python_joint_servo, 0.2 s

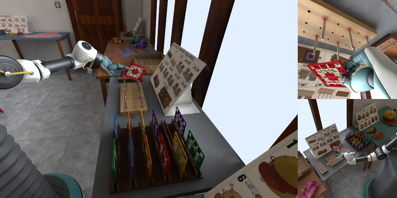R joints 26 -3 58 -51 -49 -84, 611 -342 161, 51 -86 -3, 35 24 -90, 1, tips 15 39 124, 23 55 125, 6 54 125, -10 43 56, -22 42 51. Torso joints 444. Base. Camera -1 -700 445, 78 29 -56, 37 -93 3
arm.servo_j([0.456, -0.061, 1.010, -0.899, -0.856, -1.474])
arm.gripper.move(0.001)
arm.move_thumb(0.015, 0.039, 0.124)
arm.move_index(0.023, 0.055, 0.125)
arm.move_middle(0.006, 0.054, 0.125)
arm.move_ring(-0.010, 0.043, 0.056)
arm.move_little(-0.022, 0.042, 0.051)
torso.move(0.444)
base.move(0.000, 0.000, 0.000)

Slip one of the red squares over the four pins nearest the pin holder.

arm.servo_j([0.482, -0.090, 0.938, -0.839, -0.804, -1.807])
arm.gripper.move(0.000)
arm.move_thumb(0.016, 0.054, 0.119)
arm.move_index(0.022, 0.048, 0.122)
arm.move_middle(0.006, 0.047, 0.122)
arm.move_little(-0.021, 0.041, 0.051)
